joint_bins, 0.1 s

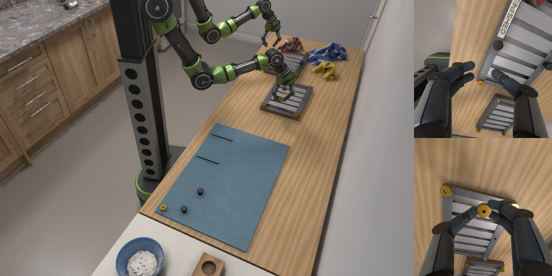R joints -22 20 84 -14 -67 -159, 620 -30 964, 0 0 -100, -100 -5 0, 16, tips 0 -17 145, 12 16 146, -12 16 147. L joints 34 15 97 23 -79 146, 541 473 999, 0 0 -100, 100 -4 0, 30, tips 0 24 145, 12 -23 146, -12 -23 147. Torso joints 737. Base. Camera 477 -1341 1904, -13 71 -69, 98 18 0

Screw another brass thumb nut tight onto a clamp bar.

128 127 130 128 128 128 2 128 128 128 128 128 128 128 128 128 128 127 130 128 127 128 60 128 128 128 128 128 128 128 128 128 128 132 149 136
